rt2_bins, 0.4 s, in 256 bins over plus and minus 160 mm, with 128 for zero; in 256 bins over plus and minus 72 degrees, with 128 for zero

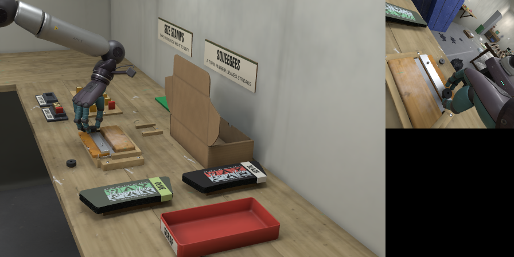R 584 38 66, 0 0 -100, -68 -74 0, 30, tips 15 24 125, 24 69 125, 6 69 125, -10 40 66, -21 39 59. Base. Camera 684 -1385 631, 14 92 -37, 99 -13 4

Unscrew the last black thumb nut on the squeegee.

0 128 128 128 128 128 131 203 128 133 129 128 124 128 128 125 128 128 128 128 128 128 128 128 128 128
